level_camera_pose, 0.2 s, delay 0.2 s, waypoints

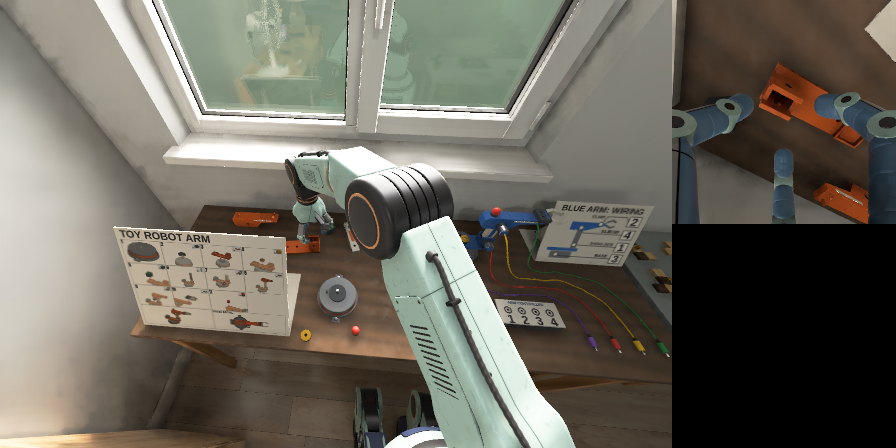R -78 627 472, 0 100 -1, -100 0 -6, 56, tips 0 -36 147, 31 18 147, -31 18 146. Base. Camera 724, 0 78 63, 100 0 0
R481657368500600499400500494056t500500500i500500500m500500500 B500500500

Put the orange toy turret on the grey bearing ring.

R480660369500600500400500494056t500499499 B499500500
